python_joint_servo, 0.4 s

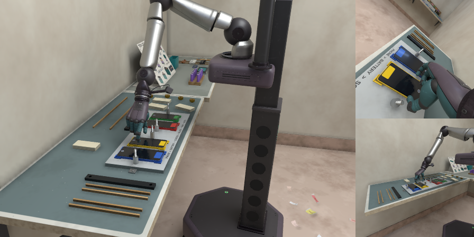R joints -12 69 37 102 14 2 -88, 337 385 43, 1 -1 -100, -13 99 -1, 41, tips 15 9 116, 15 86 118, 6 43 74, -10 40 66, -21 39 59. Torso joints 794. Base. Camera -148 1353 573, 31 -87 -39, -94 -34 1
arm.servo_j([-0.204, 1.208, 0.651, 1.788, 0.241, 0.028, -1.542])
arm.gripper.move(0.041)
arm.move_thumb(0.015, 0.009, 0.116)
arm.move_index(0.015, 0.086, 0.118)
arm.move_middle(0.006, 0.043, 0.074)
arm.move_ring(-0.010, 0.040, 0.066)
arm.move_little(-0.021, 0.039, 0.059)
torso.move(0.794)
base.move(0.000, 0.000, 0.000)

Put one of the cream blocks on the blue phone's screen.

arm.servo_j([-0.206, 1.048, 0.660, 1.847, 0.274, 0.097, -1.476])
arm.gripper.move(0.040)
arm.move_thumb(0.014, 0.009, 0.116)
arm.move_index(0.015, 0.085, 0.117)
arm.move_middle(0.006, 0.043, 0.073)
